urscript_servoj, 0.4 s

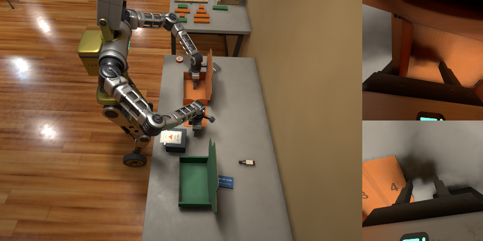R joints 69 46 -95 86 72 -73 46, 462 -279 18, 0 -10 -99, -3 -99 10, 52. L joints 74 24 -103 78 80 -68 55, 476 110 14, 0 -1 -100, -4 -100 1, 88. Torso joints 439. Base. Camera 348 -908 1117, 2 54 -84, 100 -2 1
servoj([1.2074, 0.8115, -1.6652, 1.4995, 1.2559, -1.2758, 0.8028]) # right
rq_move(133) # right
servoj([1.2992, 0.4187, -1.8047, 1.3586, 1.3895, -1.1805, 0.9686]) # left
rq_move(51) # left
set_torso([0.439])
set_base([0.000, 0.000, 0.0000])

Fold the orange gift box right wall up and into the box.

servoj([1.2076, 0.7904, -1.6561, 1.4994, 1.2589, -1.2868, 0.8188]) # right
servoj([1.2855, 0.3858, -1.8243, 1.3233, 1.3714, -1.1850, 0.9857]) # left
rq_move(48) # left
set_torso([0.437])
